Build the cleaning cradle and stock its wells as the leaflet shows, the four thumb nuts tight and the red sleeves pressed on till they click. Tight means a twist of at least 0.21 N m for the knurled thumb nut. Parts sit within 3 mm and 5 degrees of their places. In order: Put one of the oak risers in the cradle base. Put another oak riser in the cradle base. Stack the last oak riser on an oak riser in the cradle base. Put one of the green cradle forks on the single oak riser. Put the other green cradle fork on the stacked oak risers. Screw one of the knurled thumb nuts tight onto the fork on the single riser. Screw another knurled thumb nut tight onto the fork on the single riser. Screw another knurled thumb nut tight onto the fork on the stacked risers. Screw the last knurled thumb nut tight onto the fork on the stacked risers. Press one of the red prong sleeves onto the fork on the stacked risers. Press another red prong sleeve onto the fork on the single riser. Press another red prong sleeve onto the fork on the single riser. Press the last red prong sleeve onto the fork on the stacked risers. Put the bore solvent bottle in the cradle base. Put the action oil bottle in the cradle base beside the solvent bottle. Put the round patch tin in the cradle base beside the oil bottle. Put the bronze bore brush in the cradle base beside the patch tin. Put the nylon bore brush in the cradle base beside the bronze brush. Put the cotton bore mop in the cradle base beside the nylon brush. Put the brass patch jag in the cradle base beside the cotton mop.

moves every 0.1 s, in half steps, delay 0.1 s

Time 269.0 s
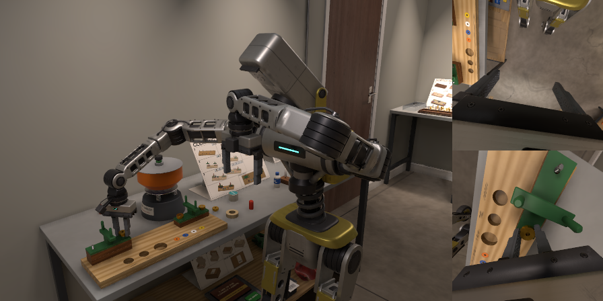C518 R401672535500600500404500526028e448589583 L508598486500600500568500427110e549551427

hold
hold
R500500500500500500500
R500500500500500500511
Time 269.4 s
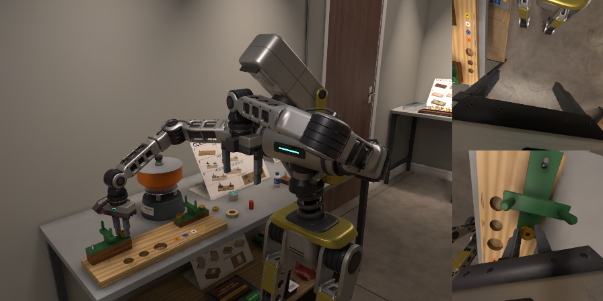C518 R401672535500600500408500538028e447588582 L508598486500600500568500427110e549552428

hold
R500500500500496500500
R500500500500472500500
R500500500500444500500
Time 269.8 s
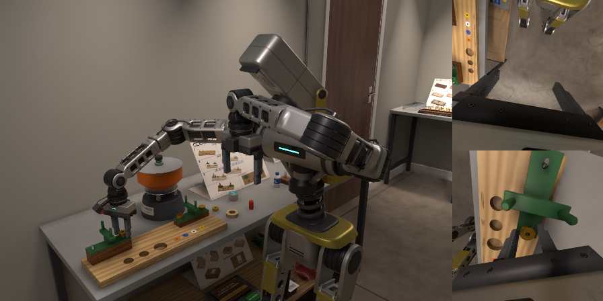C518 R401672535500600500406500535039e447588582 L508598486500600500568500427110e549552428

R500500500500418500500
R500500500500400500500e500498500
R500500500500392500500
R500498500500390500500
